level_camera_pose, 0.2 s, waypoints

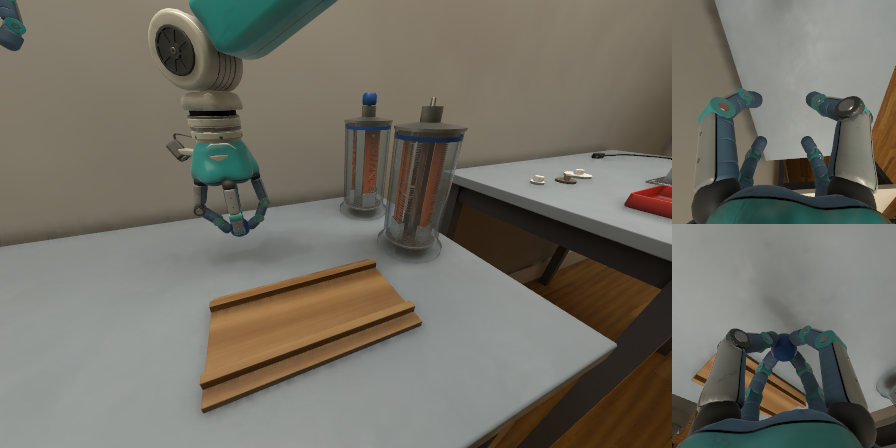R -152 167 311, 0 100 1, 92 0 39, 20, tips 0 -17 121, 17 0 121, 0 17 122, -17 0 122. L -376 -64 273, 1 100 0, 86 -1 -50, 65, tips 0 40 123, 39 0 123, 0 -39 123, -39 0 123. Base. Head -18 28. Camera 231, 0 47 88, 100 0 0
R462542328500600501592500539020t500500500i500500500m500500500r500500500 L406484318501600500586499450065t500500500i500500500m500500500r500500500 B500500500 E500500

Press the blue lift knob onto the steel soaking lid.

R470533336500600501592500539005t500528480i460500466m500461465r540500465 L406484318501600500586499450066i501500500
